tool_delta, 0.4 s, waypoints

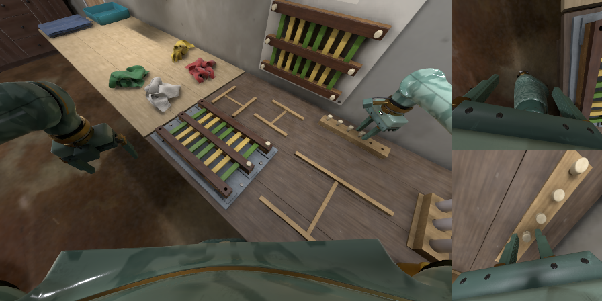R 550 468 385, -1 100 1, -3 -1 100, 34. L -333 390 213, 0 100 0, 91 0 42, 110. Base. Camera 518, 0 84 54, 100 0 0

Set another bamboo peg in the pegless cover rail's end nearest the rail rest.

R500500502499499500466 L500500500 B500500500
